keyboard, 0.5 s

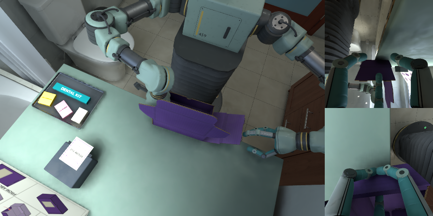R 9 721 305, 0 100 0, 87 0 50, 5, tips 0 -12 141, 7 -3 139, -9 7 140. L 368 701 181, -71 67 22, 7 37 -92, 62, tips 0 39 147, 34 -20 146, -34 -19 147. Base. Camera 745, 4 92 40, 100 -4 0

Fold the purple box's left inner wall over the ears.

R> x2 middle -1 -1 0 L> a70 r11 w27 i2 j5 z2
